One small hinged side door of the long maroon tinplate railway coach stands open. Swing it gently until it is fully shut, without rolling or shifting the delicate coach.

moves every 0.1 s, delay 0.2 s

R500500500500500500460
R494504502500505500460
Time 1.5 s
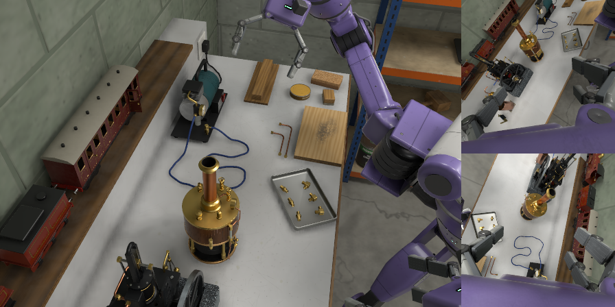C545 R518639458463581454407466517128e584655517 L557654329454563562588522543128e630680261

R484509504499512499460
R472516507498520498500
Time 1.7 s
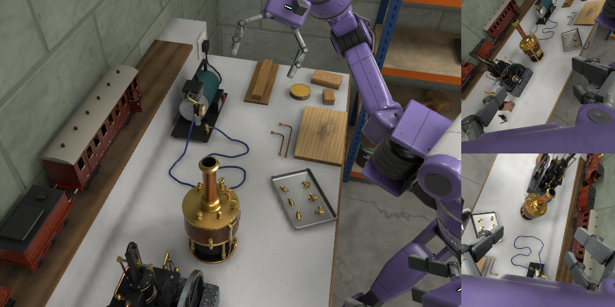C545 R517639458462581455408466518128e584655517 L557654329454563562588522543128e630680261

R460524510497528499500e503501501
R454527512496533500460e498503501
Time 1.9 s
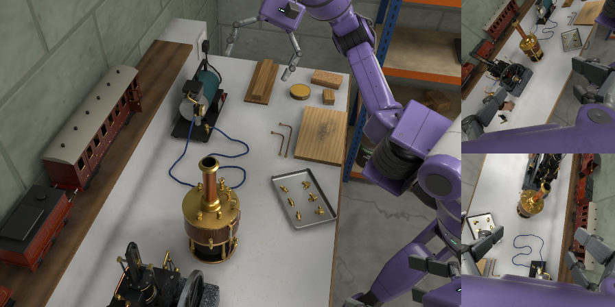C545 R513642459458581458410468529127e585654517 L557654329454563562588522543128e630680261

R453528512495534502460e494504500
R454528512494533504460e494504500
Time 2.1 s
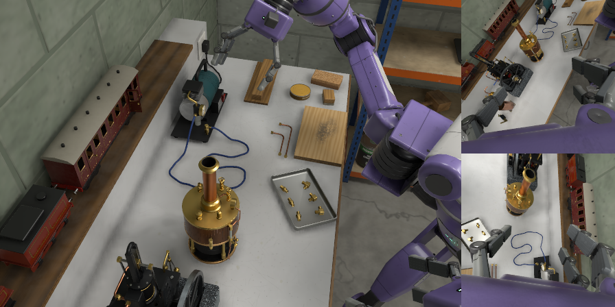C545 R503647462450580467419470550097e586654517 L557654329454563562588522543128e630680261

R454528511492533505460e495499498
R454528511491533506460e495494497
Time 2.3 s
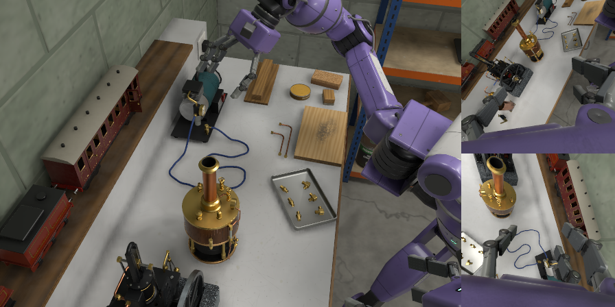C545 R493654465442579478435472570087e585655517 L557654329454563562588522543128e631680261

R455528512491532508460e491492495
R455528512490531510460e488494495
